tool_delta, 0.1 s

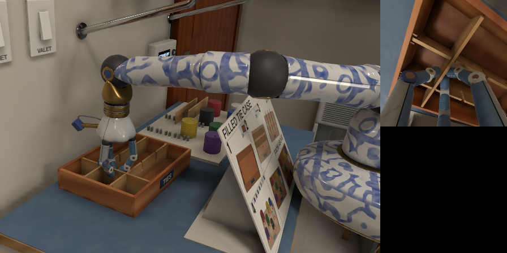R -142 464 786, 0 100 -1, 44 1 90, 11, tips 0 -15 147, 10 8 145, -10 8 146. Base. Camera 1337, 4 39 92, 100 -10 0

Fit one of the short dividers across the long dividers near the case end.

R500500500500500500506t500499500i503501501m494500500 B500500500
